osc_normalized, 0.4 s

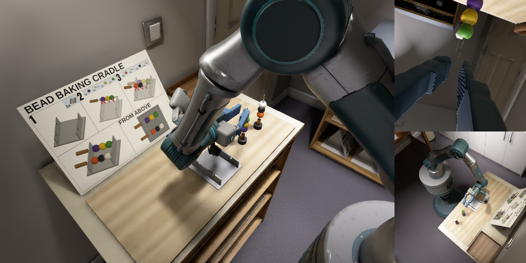R 474 -237 181, -21 -96 -16, 98 -21 0, 16. Camera 306 313 661, 35 -61 -71, -88 -48 -2

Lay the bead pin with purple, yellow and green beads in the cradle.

[-0.012, -0.038, -0.088, -0.194, 0.029, -0.033, 0.65]
